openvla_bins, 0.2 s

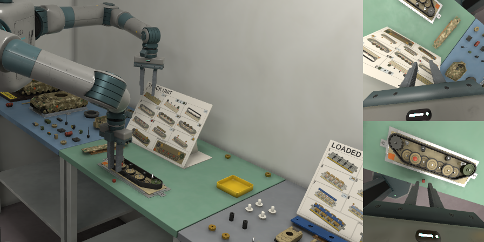R -260 179 1746, -8 94 35, 80 27 -53, 29. L -154 -129 2033, -8 94 34, -99 -12 9, 40. Base. Camera 1658, 8 -93 -35

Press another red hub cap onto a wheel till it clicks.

128 130 128 128 128 128 59 138 104 156 131 98 117 79 128 128 128
